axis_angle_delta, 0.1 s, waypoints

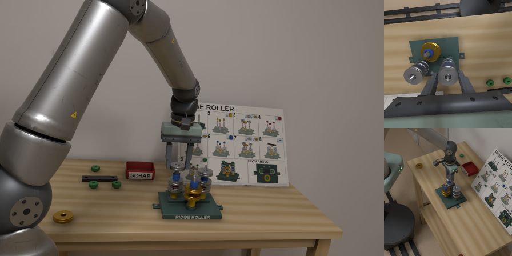R 533 30 971, 0 0 -100, -72 69 0, 45. Base. Camera -213 -494 1319, 81 53 -25, 57 -81 12

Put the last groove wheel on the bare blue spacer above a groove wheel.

position: 0.0 0.0 -1.3; rotation: 0.95 -0.22 -0.20 0.4; gripper: 3.4
base: 0.0 0.0 0.0
